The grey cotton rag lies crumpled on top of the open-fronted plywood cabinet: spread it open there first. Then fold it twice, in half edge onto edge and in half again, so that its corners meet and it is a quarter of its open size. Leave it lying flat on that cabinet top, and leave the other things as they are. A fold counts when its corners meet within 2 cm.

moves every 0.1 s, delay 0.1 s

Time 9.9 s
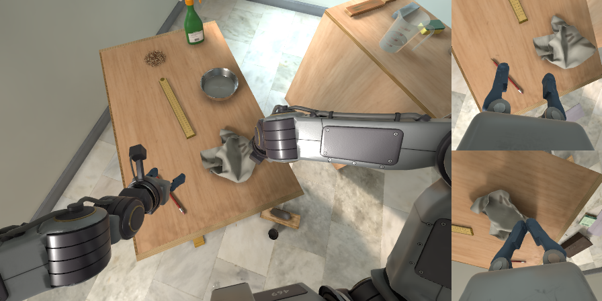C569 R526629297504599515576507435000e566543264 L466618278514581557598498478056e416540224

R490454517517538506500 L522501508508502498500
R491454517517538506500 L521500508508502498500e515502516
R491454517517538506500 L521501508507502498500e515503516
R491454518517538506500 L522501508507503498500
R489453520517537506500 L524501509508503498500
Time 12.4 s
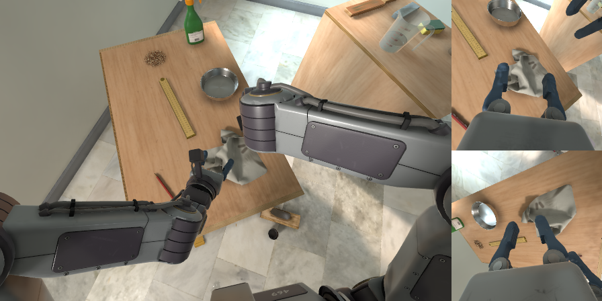C569 R523615307511595529543522412028e557536257 L496619290527553580595500468056e443543243

R521555472482459496500
R522555472483459498500
R521555472484459500500
R521554472484458502500
R520551474485460502500
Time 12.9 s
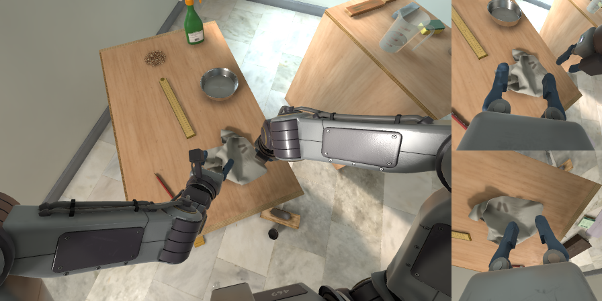C569 R531636297504599511583503444028e564541263 L496619290527553580595500468056e443543243

R515537481489471502500
hold
hold
hold
hold
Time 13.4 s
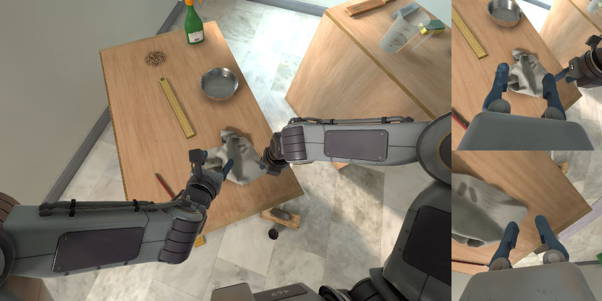C569 R536647291500600500596500472028e568547268 L496619290527553581595500468056e443543243

R501512501
R502523501
R503530501
R502529501
R501525500
R500520500
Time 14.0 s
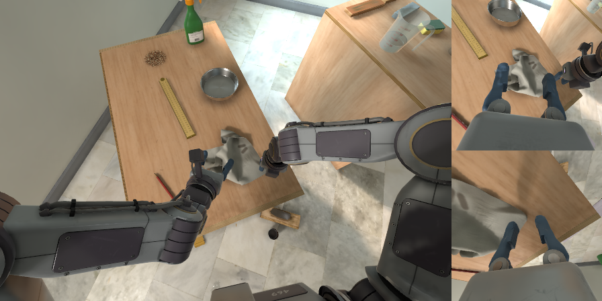C569 R536656291500600500596500472028e566552271 L496619290527553581595500468056e443543243

R500513500
hold
hold
hold
R501505500500500499473
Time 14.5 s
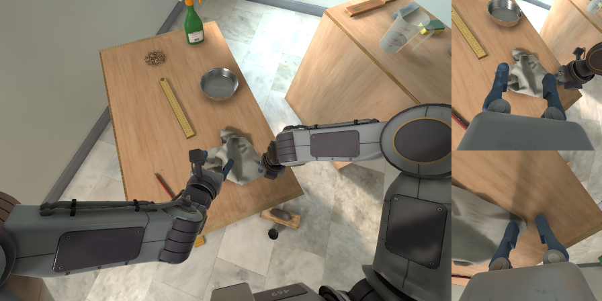C569 R536660291499600500596501472027e566555273 L496619290527553581595500468056e443544243

hold
hold
hold
hold
hold
hold
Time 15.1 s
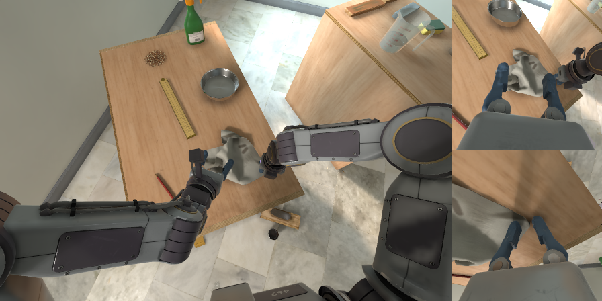C569 R536660292499600500596501472015e566555273 L496619290527553581595500468056e444544243

hold
R501503498
hold
hold
hold
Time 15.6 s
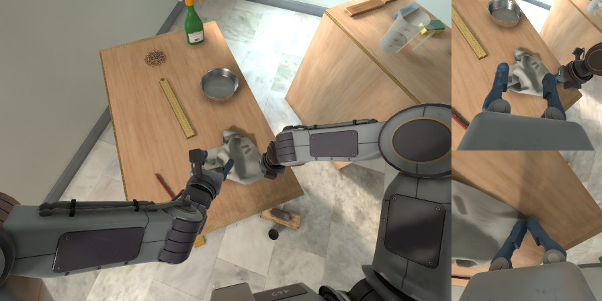C569 R536660292499600500596501472001e565555273 L496619290527553581595500468056e443544243

R500481501502508499500
R498459504505515498500
R495439507507521498500
R494433509508523498500
R492434509509526499500
R491438511511529500500
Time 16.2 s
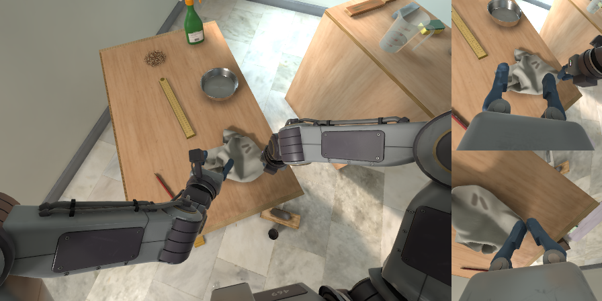C569 R535645293502600507589501454001e567545266 L496619290527553581595500468056e443543243

R489443514513534502500
R487447516515537504500
R486450518517539506500
R486451518517539506500
R486452518517540506500
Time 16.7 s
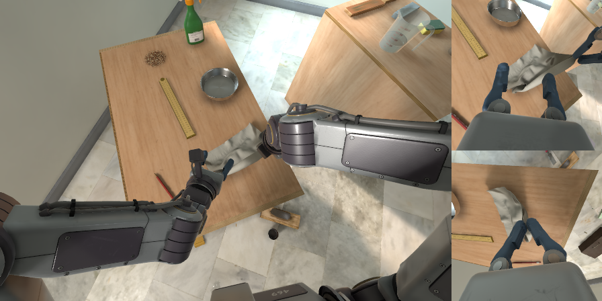C569 R531621299506597523558516420001e567534256 L496619290527553581595500468056e443543243

R486452518517539506500
R485452519517539506500
R483452521517537506500
R478451526516533507500
R472451531515527508500
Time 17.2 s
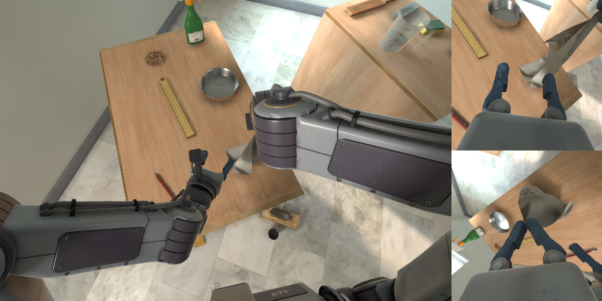C569 R525601307516590540507540408001e557530249 L496619290527553581595500468056e443543243

R469451535515524508500
R469455535514521508500
R475471528511516506500
R482489519508510504500
R490500510
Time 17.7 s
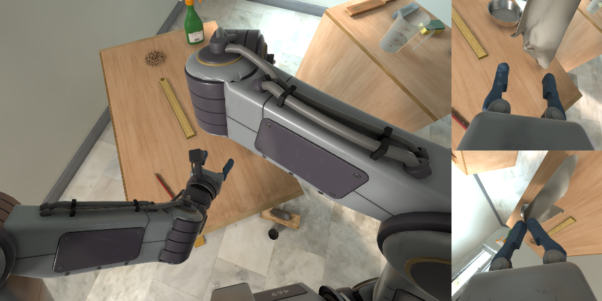C569 R514583320522584550471555421001e539534248 L496619290527553581595500468056e444543243

hold
hold
hold
hold
hold
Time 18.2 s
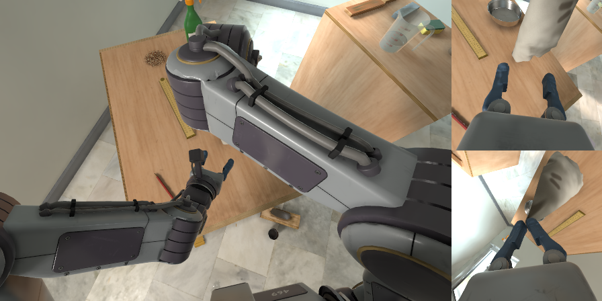C569 R511583322523582553468557425001e535536249 L496619290527553581595500468056e443543243

hold
hold
hold
hold
hold
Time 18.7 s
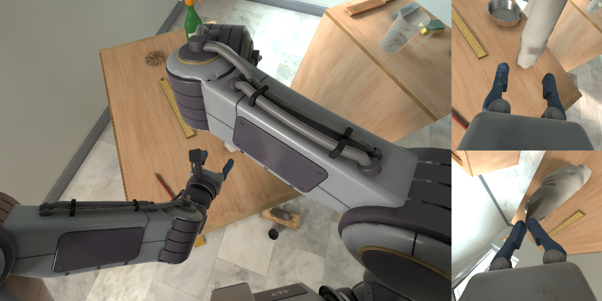C569 R511583322523582553468557425001e535536249 L496619290527553581595500468056e443543243

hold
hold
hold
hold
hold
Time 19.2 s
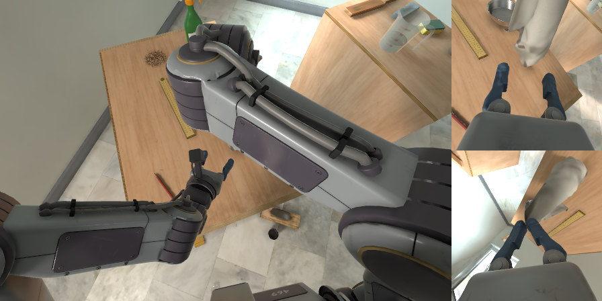C569 R511583322523582553468557425001e535536249 L496619290527553581595500468056e443543243

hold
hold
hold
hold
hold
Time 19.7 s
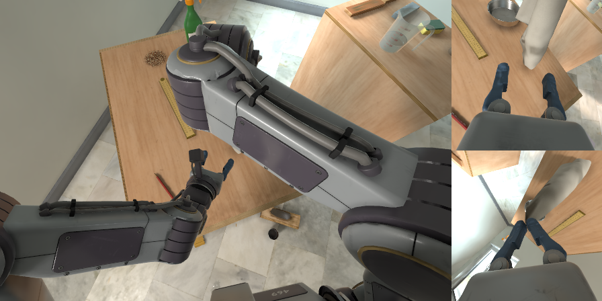C569 R511583322523582553468557425001e535536249 L496619290527553581595500468056e443543243

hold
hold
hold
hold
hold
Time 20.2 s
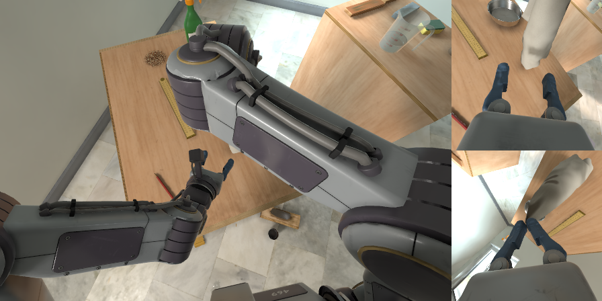C569 R511583322523582553468557425001e535536249 L496619290527553581595500468056e443543243

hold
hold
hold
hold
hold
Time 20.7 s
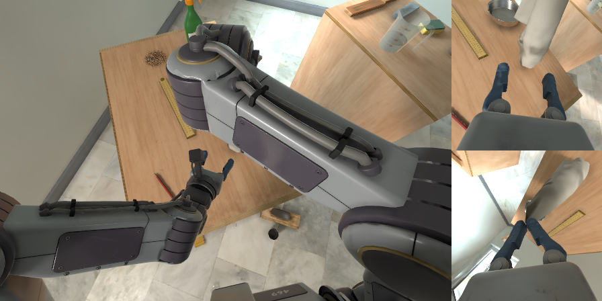C569 R511583322523582553468557425001e535536249 L496619290527553581595500468056e443543243

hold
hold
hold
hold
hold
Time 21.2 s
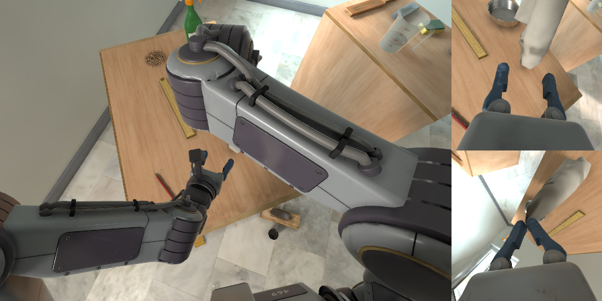C569 R511583322523582553468557425001e535536249 L496619290527553581595500468056e443543243

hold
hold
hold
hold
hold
